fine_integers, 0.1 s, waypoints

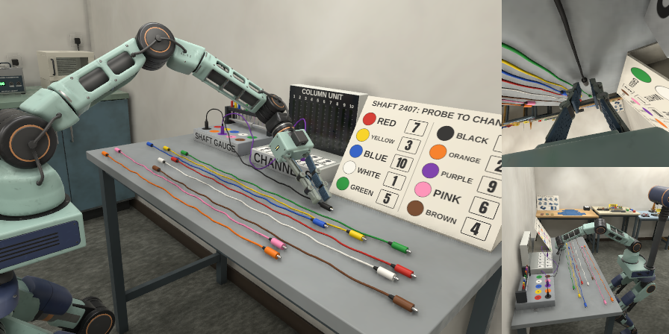R 607 -312 33, -9 -77 -63, 99 -12 0, 24. Base. Camera -111 -848 402, 63 70 -33, 75 -66 3
60671,-31162,3259,18080,16098,-8575,2365,0,0,0

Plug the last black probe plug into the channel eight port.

60615,-31967,1825,18059,16096,-8541,2365,-61,12,-2
